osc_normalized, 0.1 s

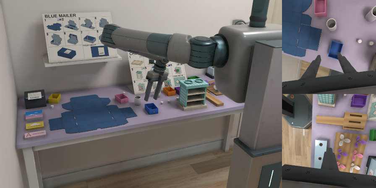R 569 -325 219, 0 0 -100, 100 -2 0, 0. L 505 273 99, 8 21 -97, 39 -91 -17, 65. Base. Camera -877 820 762, 87 -30 -39, -33 -95 1

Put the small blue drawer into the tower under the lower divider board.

[0.000, 0.000, 0.000, 0.000, 0.000, 0.000, 1.00, -0.013, -0.018, -0.040, -0.054, 0.017, -0.142, -0.01, 0.000, 0.000, 0.000]
